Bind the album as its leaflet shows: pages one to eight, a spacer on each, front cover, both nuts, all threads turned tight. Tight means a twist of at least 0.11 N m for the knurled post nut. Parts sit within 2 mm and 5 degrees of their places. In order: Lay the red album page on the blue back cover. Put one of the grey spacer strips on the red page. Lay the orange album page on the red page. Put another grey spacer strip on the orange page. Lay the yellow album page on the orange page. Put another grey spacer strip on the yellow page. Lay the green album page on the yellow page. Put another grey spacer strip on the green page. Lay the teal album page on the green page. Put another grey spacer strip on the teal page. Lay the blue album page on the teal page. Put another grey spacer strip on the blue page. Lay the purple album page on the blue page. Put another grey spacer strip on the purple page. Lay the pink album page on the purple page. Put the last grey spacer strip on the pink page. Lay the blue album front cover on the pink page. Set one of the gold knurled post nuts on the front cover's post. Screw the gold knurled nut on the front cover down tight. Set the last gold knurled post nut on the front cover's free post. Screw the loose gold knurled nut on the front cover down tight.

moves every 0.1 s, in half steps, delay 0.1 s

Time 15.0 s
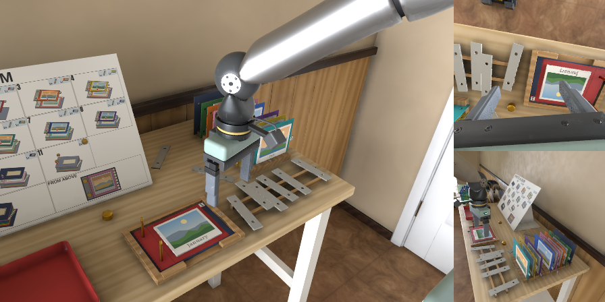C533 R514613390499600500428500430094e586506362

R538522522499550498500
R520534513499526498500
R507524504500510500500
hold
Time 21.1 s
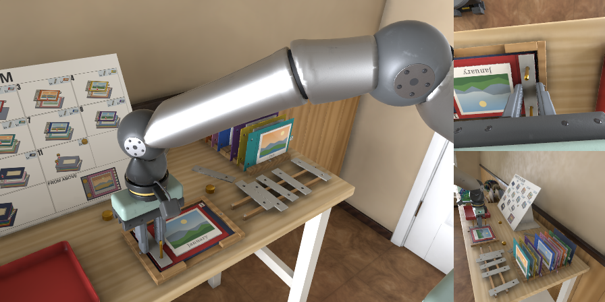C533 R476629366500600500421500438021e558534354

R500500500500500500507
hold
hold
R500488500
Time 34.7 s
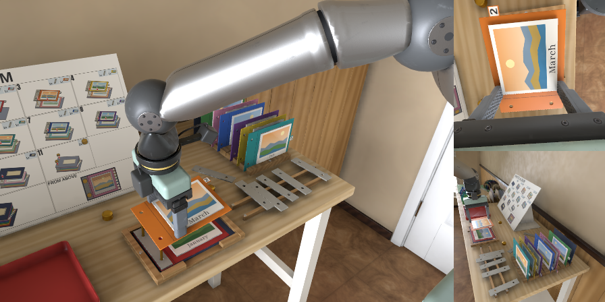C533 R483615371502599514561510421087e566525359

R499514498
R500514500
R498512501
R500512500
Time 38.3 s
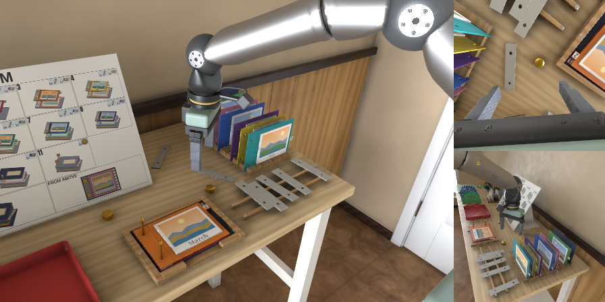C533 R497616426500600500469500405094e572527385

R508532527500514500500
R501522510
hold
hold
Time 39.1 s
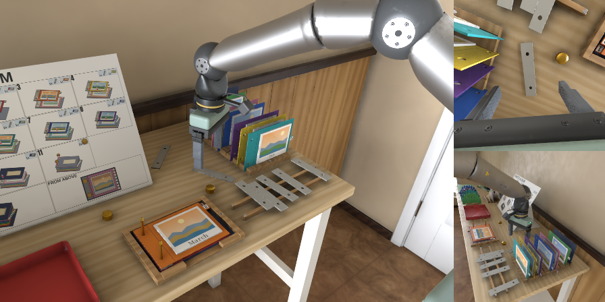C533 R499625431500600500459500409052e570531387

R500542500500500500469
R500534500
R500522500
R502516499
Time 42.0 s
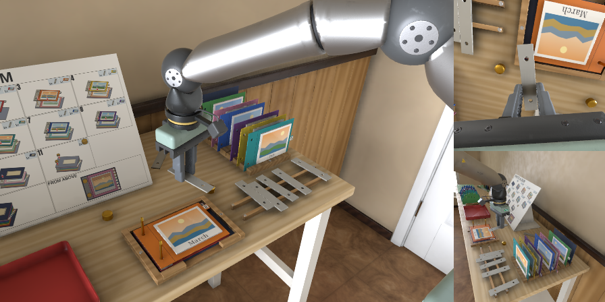C533 R486616398500600505437504423021e565526364

R463494402504520499500
R463492402502522501500
R465494410502520501500
R475508434502514499500
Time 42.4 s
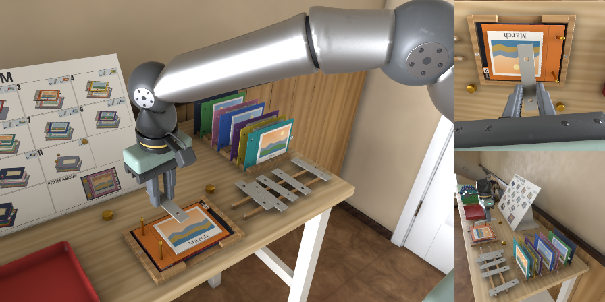C533 R477614376501600507425505434021e561530353

R484518461502510499500
R493512483
hold
R500500500
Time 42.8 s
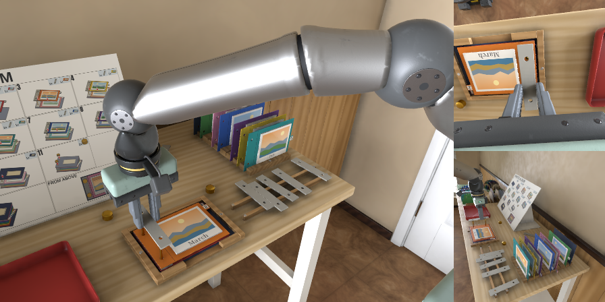C533 R474617369502600509421507439021e559533350

hold
R500502500
R501506502
R501512502
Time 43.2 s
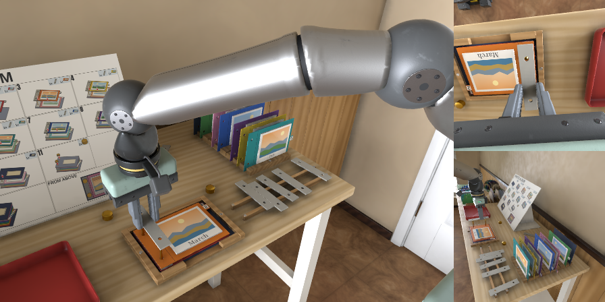C533 R474617369501600509421506439021e559533350

R500516500
R500516500
R500516500
R500512500
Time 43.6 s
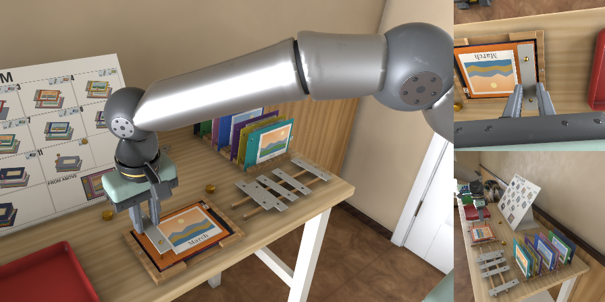C533 R474620369501600509421506439021e558534350

R500506500
R500502500
hold
hold
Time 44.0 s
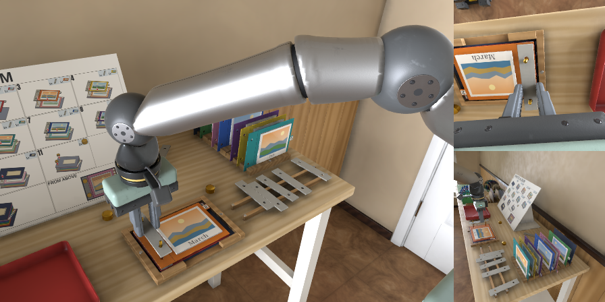C533 R474622369502600509421506439021e558535350

R500514500494500502500
R500530500488500501500
R501536502488500501500
R500530500490500503500
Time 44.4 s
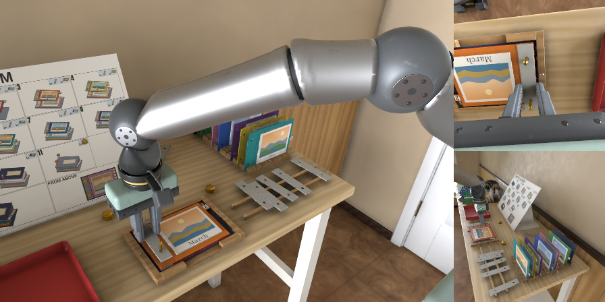C533 R474627369501600502421502439021e557536353

R500518500
hold
hold
R500500500
R500500500500500500510
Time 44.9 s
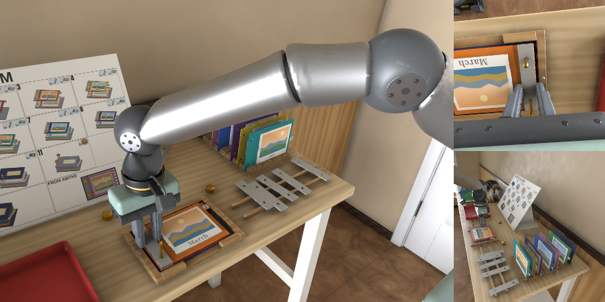C533 R474629369500600500421500439021e557537354

R500500500500500500507
hold
hold
R500496500
R500480500
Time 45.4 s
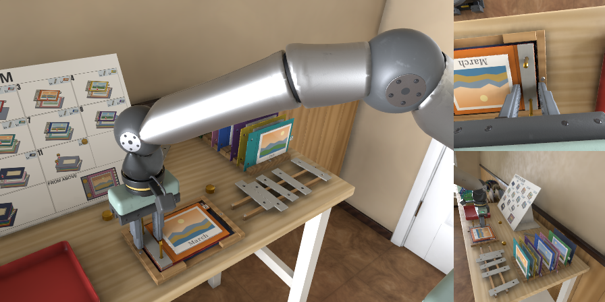C533 R474629369500600500421500439028e557537354

R502458501500498500500
R515434502501494502500
R531422506501490504500
R558440512502482508500
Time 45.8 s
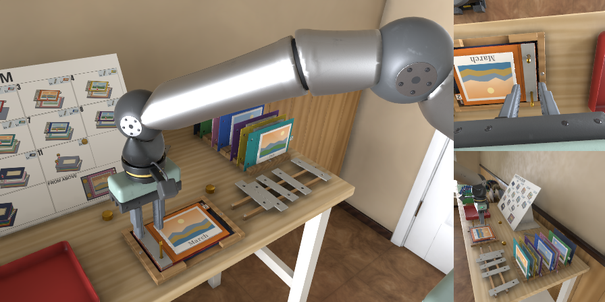C533 R477618369498600500423499436028e563527354

R581464520503474510500e577410500
R589474532502468514500e582416511
R582478545503464516500
R574482560503462516500
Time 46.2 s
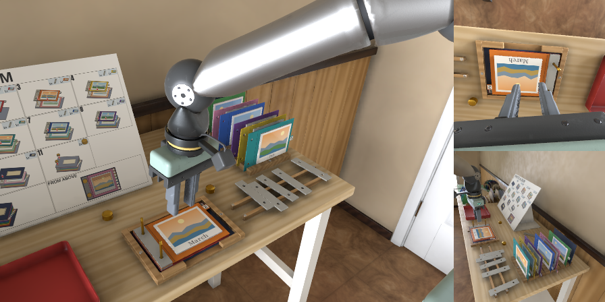C533 R494610375489599501439494421028e581509357

R568482568503460516500
R562482576503460516500
R558482577504460515500
R558484577505460517500
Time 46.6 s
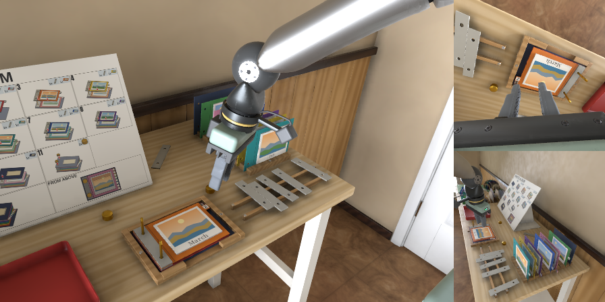C533 R510605393475597498470490405028e597500366

R558482577503458518500
R558482577503458516500
R558484577503458516500
R558484577503460518500
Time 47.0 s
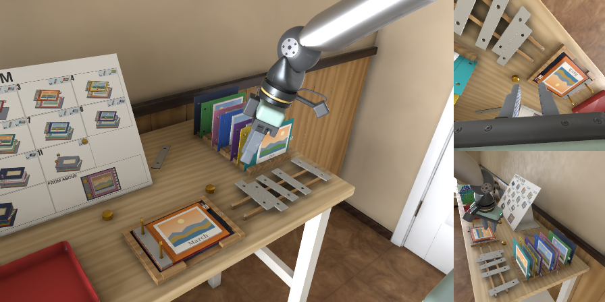C533 R522602408465593491498490401028e609497376

R558482577503460518500
R554484578505458517500
R549486582505458517500
R538486589503460518500
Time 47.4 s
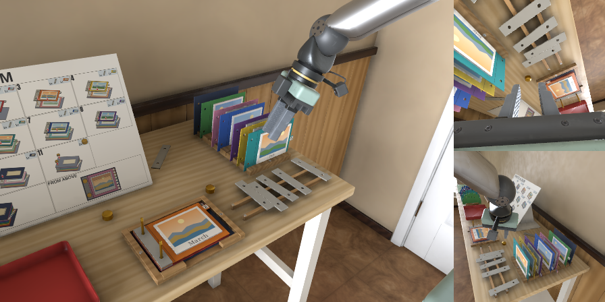C533 R536598427456588480534496406028e617498386

R527490592503462516500e503532568
R511498595503466516500
R497506588504470513500
R491520563502480508500
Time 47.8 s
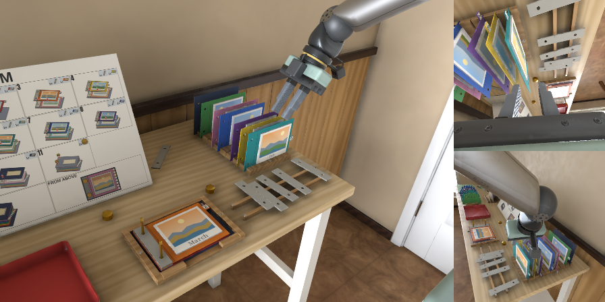C533 R539596445453583471555502417028e617507402

R488526531501490504500
R492518509501496502500
hold
R500500500
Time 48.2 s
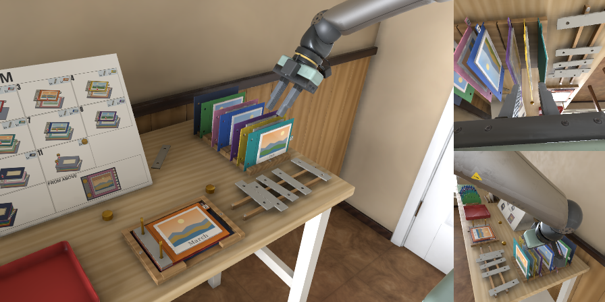C533 R537601452453582467562504421028e616512408

hold
R498502499500500500485
R492512494
R486524489
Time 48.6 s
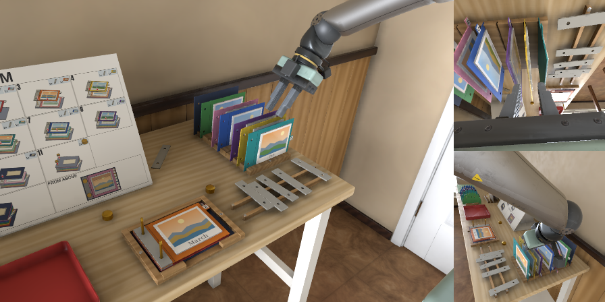C533 R537602451453582468562504421013e615512408

R482532487
R480536487
R482532489
R485526490
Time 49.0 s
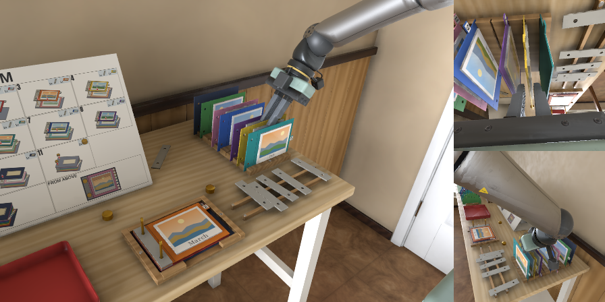C533 R533609449453582467562504421013e613515410

R492514494
hold
hold
R500500500
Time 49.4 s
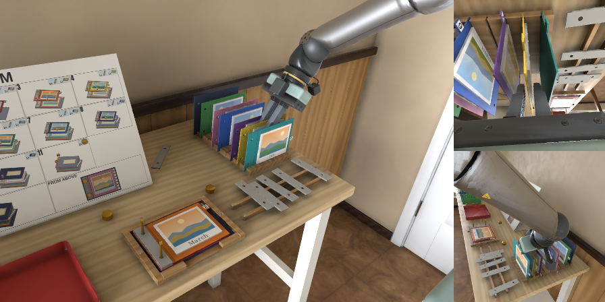C533 R531611448453582468562504421013e612515410

R500500500501500502487
R500500500
hold
hold
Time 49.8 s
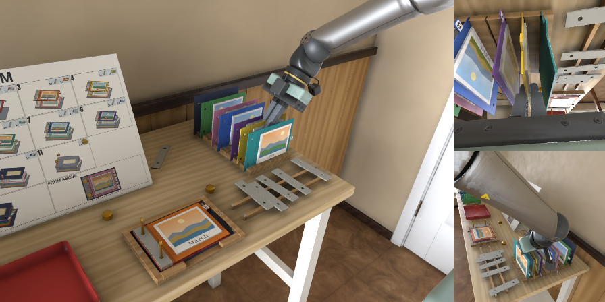C533 R532611447452582467562505422004e612515410

R496498501
R490482495
R478466483
R454464463
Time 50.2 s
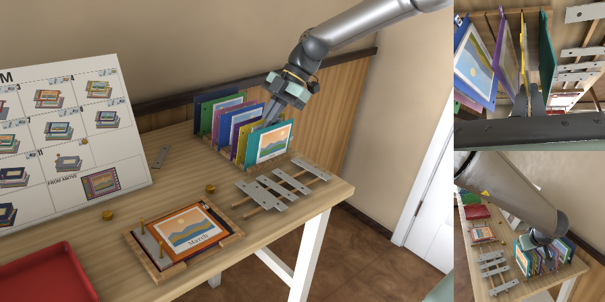C533 R529607446452582468562505421004e612514408

R432472445
R421476436
R421478436
R421478436
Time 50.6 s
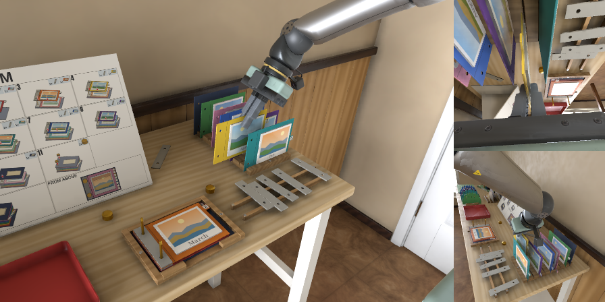C533 R513601433452582468562505421004e605512403

R422480433499500498500
R429486427492500494500e450510473
R439496420482500487500
R459508416470500477500
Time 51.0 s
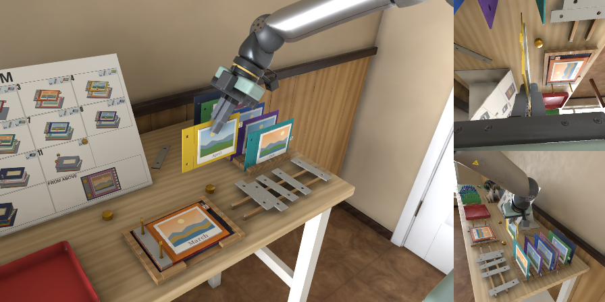C533 R497598416457582462562496421004e594515397

R477516415460500470500
R484520415457500467500
R486520417456500465500
R486520417456500465500
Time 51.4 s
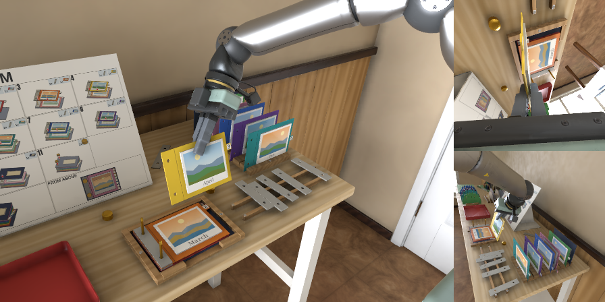C533 R493602398476574437556457429004e583525399

R487520420458500469500
R490528438466500477500
R492538459478500483500
R496538480489500491500
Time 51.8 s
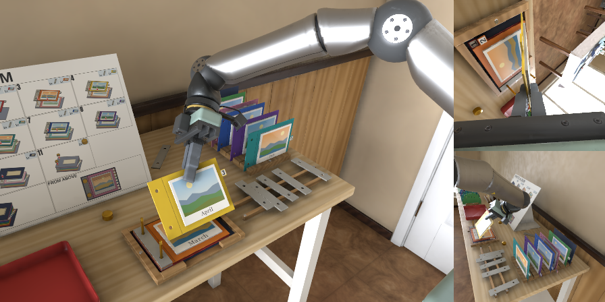C533 R490609384490559420545431443004e574538401

R498530494
R500516500
R500504500500500500500
R500500500
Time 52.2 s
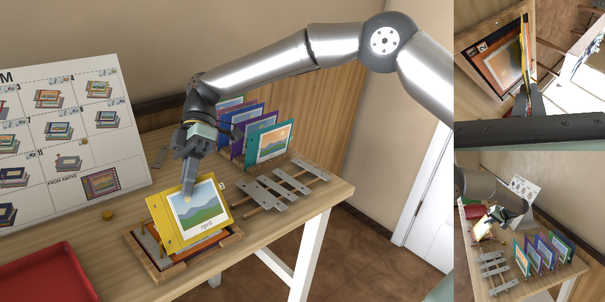C533 R490613383490558419544429444004e573541401

hold
R500500500500500500540
R500500500500500500540
R500500500500500500540
R500500500500500500540
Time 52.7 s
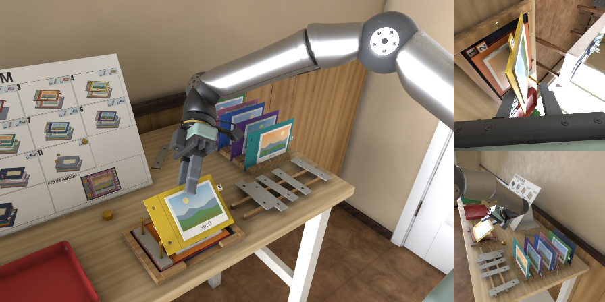C533 R490613383490558419544429444044e572541401

R500500500500500500540
R500500500500500500527
hold
hold
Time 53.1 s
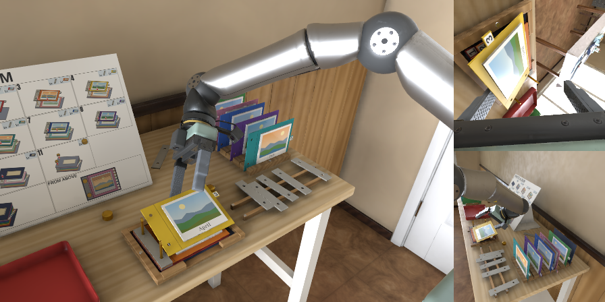C533 R490613383490558419544429444110e572541401

R500502500
R499510502
R495520506
R487518514502500499500
R481510520504498501500
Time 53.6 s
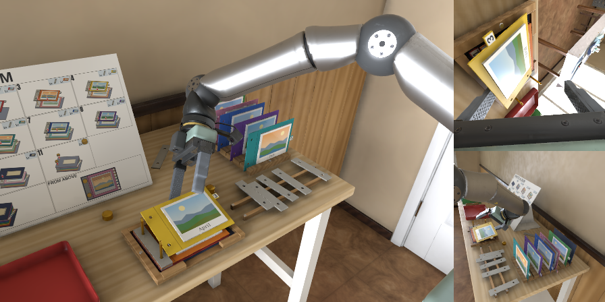C533 R489616384491558419544429444110e571544402

R485506513519496501500
R490506501534492501500
R493504490542490500500
R493508490546488501500
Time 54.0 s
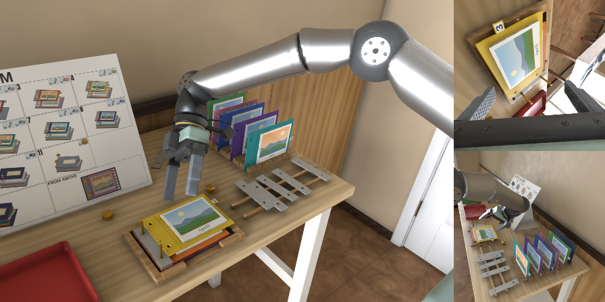C533 R486617386494571430547440435110e568541395

R496508487548488501500
R497512484548488501500
R499516482546488501500
R503516480546490501500
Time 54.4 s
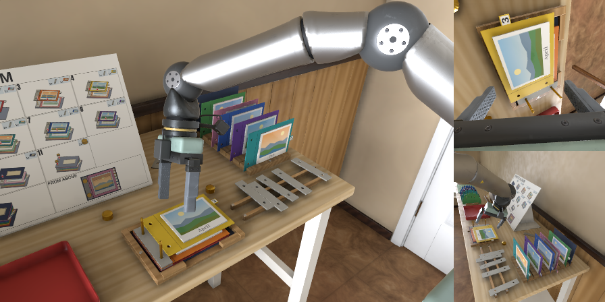C533 R485620382498592460554467422110e567532381

R503516480546490501500
R501514481544488500500
R500510485535490500500e495484433
R500506492523494502500
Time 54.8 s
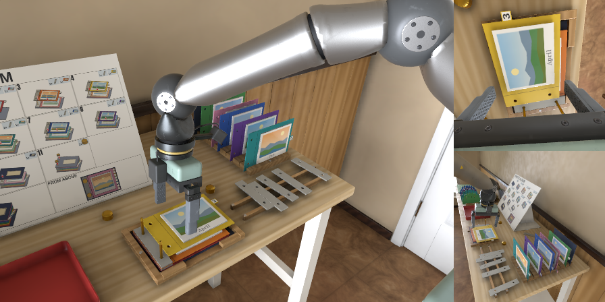C533 R485623378500600492560494420110e566526365

R501502496513498500500
hold
R500500500
hold
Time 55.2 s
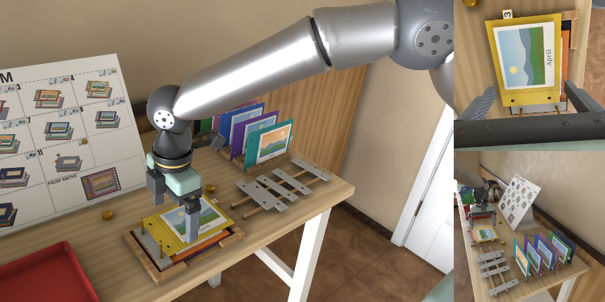C533 R486624377500600500561500421110e566525362

hold
hold
R500512500500500500487
R498522499
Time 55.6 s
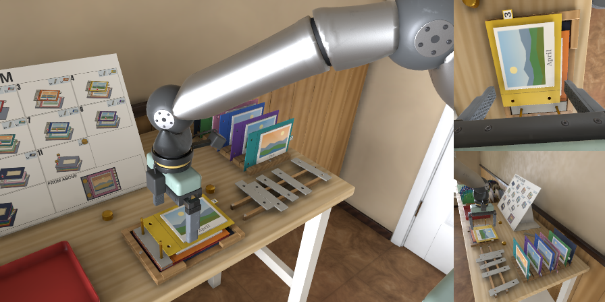C533 R485625378500600500561500421099e565526362

R498522499
R500516500
hold
R500502500
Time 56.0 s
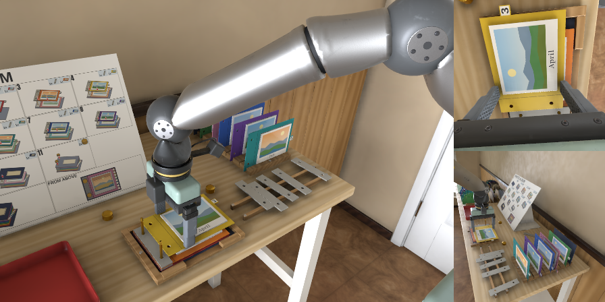C533 R485628377500600500561500421097e564527363

hold
hold
R500500500500500500460
R500500500500500500460
R500500500500500500460
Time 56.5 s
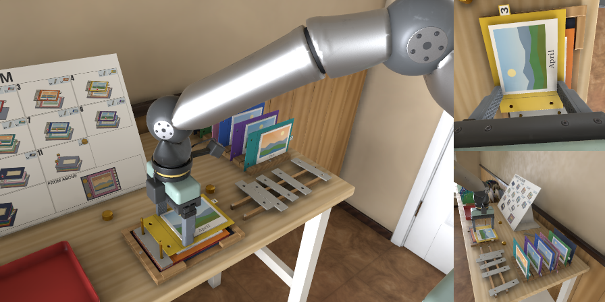C533 R485628377500600500561500421087e564527363

R500500500500500500490
R500492500500500500490
R500478500500500500490
R500458500
R500438500
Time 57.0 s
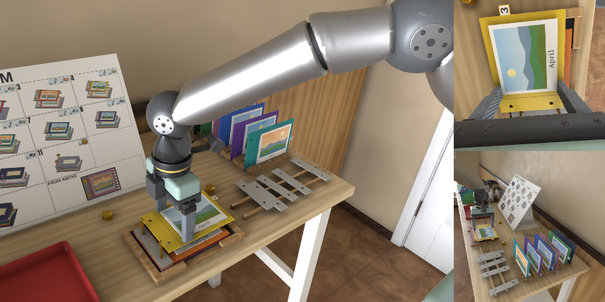C533 R485621377500600500561500421087e566525362

R497436490506500498500
R492454471518500497500
R487482462522500496500
R490506474516502497500
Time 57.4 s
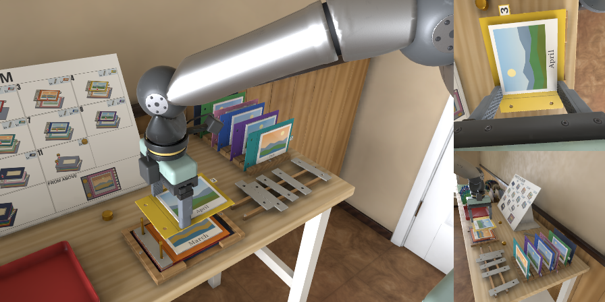C533 R483614372502599512561508422087e567523355

R495514489508502500500
R499508496
hold
hold
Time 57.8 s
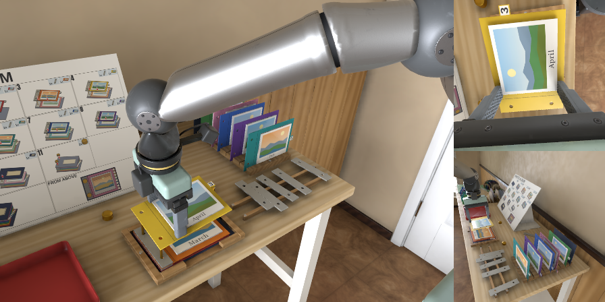C533 R483615371502599514561510421087e566524353

hold
R499506498
R498512499
R500514500
R500512500
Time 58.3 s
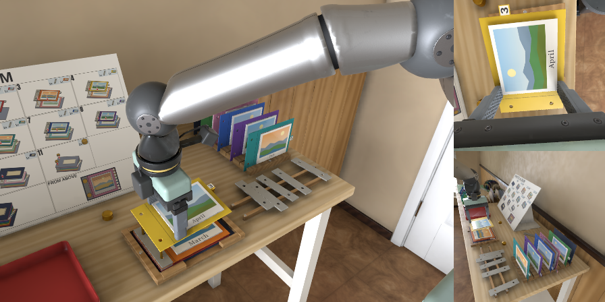C533 R483617371502599514561510421087e565525353

R500512500
R500514500
R500512500
R500510500
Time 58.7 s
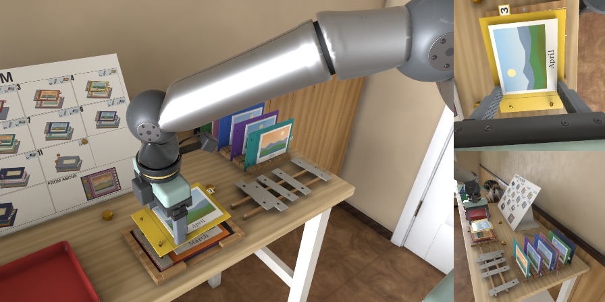C533 R483620371502599514561510421087e564526353

hold
hold
hold
R501514502492500500500
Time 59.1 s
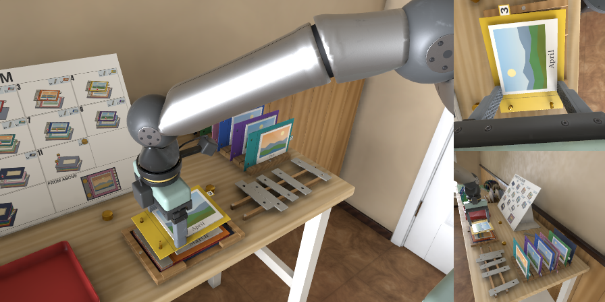C533 R483621371502599514561510421087e564526353

R501528502482500501500
R501534502482500503500
R500530500484500503500
R500516500
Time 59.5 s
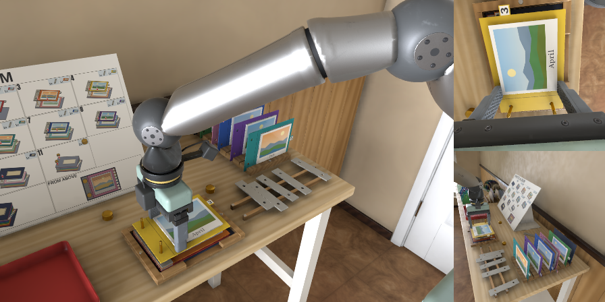C533 R483627371501600503561502421087e563528360

R499506502
hold
hold
R500498500500500500510
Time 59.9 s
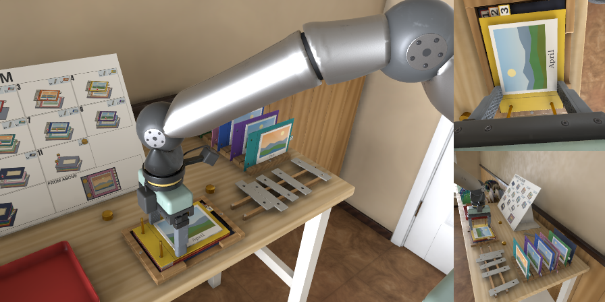C533 R483628371500600500561500421087e563529360

R500498500500500500507
R500500500
hold
R500498500
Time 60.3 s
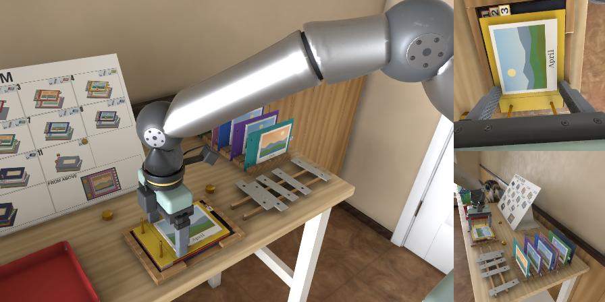C533 R483628371500600500561500421094e563529360

R500480500
R503462503
R519446515500512500500
R538442531500528500500
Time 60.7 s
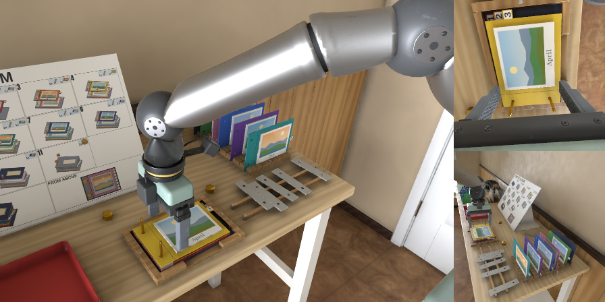C533 R485621373501600500558500418094e566525360

R557460546500544500500
R570484555500552500500e544452502
R576492559500556500500e544458500
R576492559500556500500
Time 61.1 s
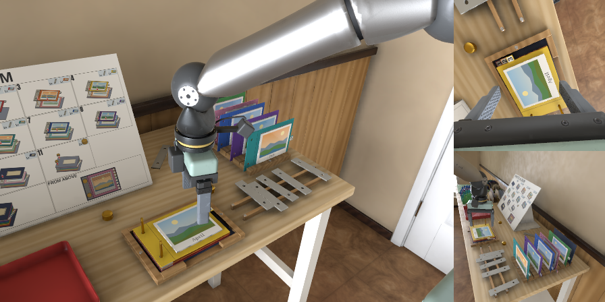C533 R499615384500600500523500403094e576514361

R574494562500556500500
R574494562500558500500
R576494561499556498500
R576494559499556498500
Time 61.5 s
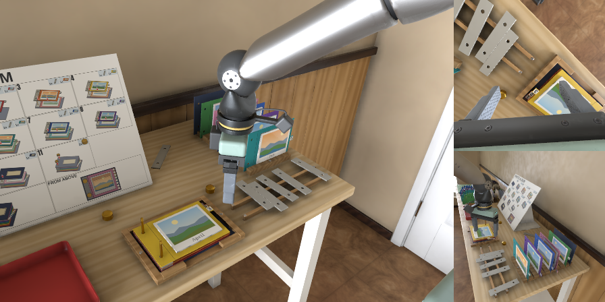C533 R516613397500600500480500402094e585507363

R576496559500556500500
R576496559500556500500
R573502558500554500500
R566510554499550498500
